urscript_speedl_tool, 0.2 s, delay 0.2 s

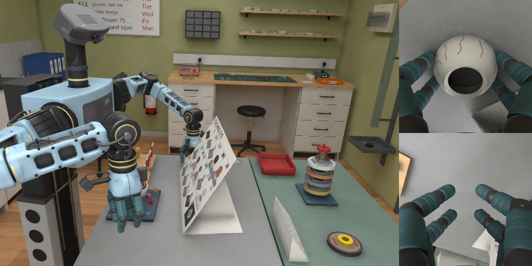R -156 439 601, 0 100 0, -50 0 87, 24, tips 19 -20 132, 19 20 131, -19 20 131, -19 -20 131. L -14 623 1313, 0 100 0, 81 0 -59, 68, tips 19 42 130, 19 -42 130, -19 -42 130, -19 41 129. Base. Camera 638, 1 34 94, 100 -3 0

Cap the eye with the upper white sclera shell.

speedl(in_tool([0.000, 0.000, 0.000, 0.00, 0.00, 0.00]), a=5) # right
rq_move(201) # right
set_thumb([0.000, 0.000, 0.000]) # right
set_index([0.000, 0.000, 0.000]) # right
set_middle([0.000, 0.000, 0.000]) # right
set_ring([0.000, 0.000, 0.000]) # right
speedl(in_tool([-0.001, 0.001, -0.116, 0.00, 0.00, 0.00]), a=5) # left
rq_move(133) # left
set_thumb([0.000, 0.000, 0.000]) # left
set_index([0.000, 0.000, 0.000]) # left
set_middle([0.000, 0.000, 0.000]) # left
set_ring([0.000, 0.000, 0.000]) # left
set_base([0.000, 0.000, 0.00])
